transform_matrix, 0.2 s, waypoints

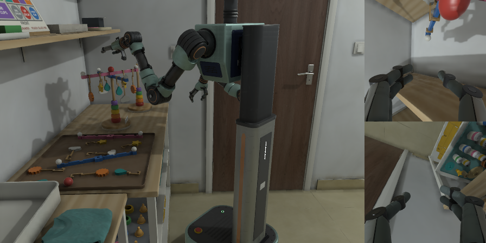R 512 -291 895, 44 -10 -89, 35 93 7, 59, tips 0 -39 146, 12 37 147, -12 38 146. L 694 252 1251, 95 4 -30, -3 100 3, 50, tips 0 34 146, 12 -33 147, -12 -33 147. Base. Camera -743 1136 1390, 66 -67 -33, -72 -70 -2
right matrix: -0.827 0.351 0.440 0.512 0.343 0.934 -0.099 -0.291 -0.445 0.069 -0.893 0.895; gripper: 0.059; thumb: 0.000 -0.039 0.146; index: 0.012 0.037 0.147; middle: -0.012 0.038 0.146
left matrix: -0.304 -0.033 0.952 0.694 0.014 0.999 0.040 0.252 -0.953 0.026 -0.303 1.251; gripper: 0.050; thumb: 0.000 0.034 0.146; index: 0.012 -0.033 0.147; middle: -0.012 -0.033 0.147
base: 0.000 0.000 0.000

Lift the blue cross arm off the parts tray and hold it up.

right matrix: -0.827 0.350 0.440 0.512 0.343 0.934 -0.099 -0.290 -0.446 0.069 -0.893 0.895; gripper: 0.060; index: 0.012 0.038 0.147
left matrix: -0.305 -0.034 0.952 0.694 0.015 0.999 0.040 0.252 -0.952 0.026 -0.304 1.251; thumb: 0.000 0.035 0.146; index: 0.012 -0.034 0.147
base: -0.024 0.014 0.111
